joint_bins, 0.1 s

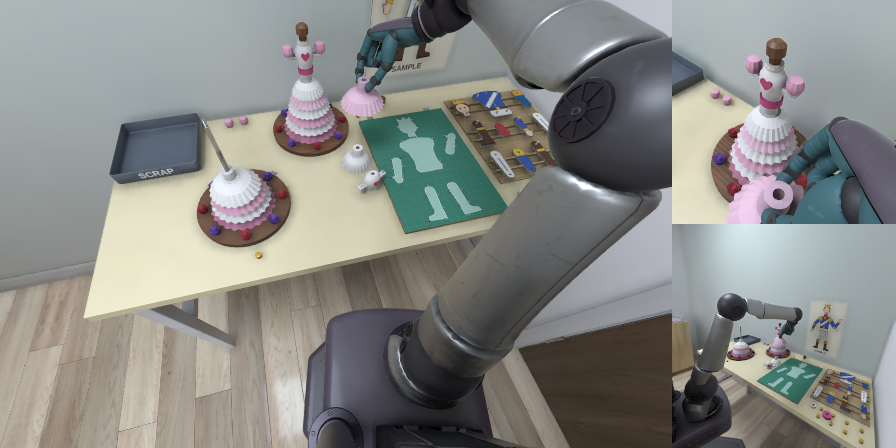R joints 24 21 26 76 34 67 -33, 562 114 208, -26 40 -88, 84 54 0, 10, tips 16 29 124, 15 63 125, 7 45 63, -10 43 56, -22 42 51. Torso joints 436. Base. Camera 10 156 546, 52 2 -86, 3 -100 0

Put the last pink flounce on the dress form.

124 123 131 128 129 130 133 0 128 128 128 128 128 128 128 128 128 128 128 128 128 128 128 128 128 128 128
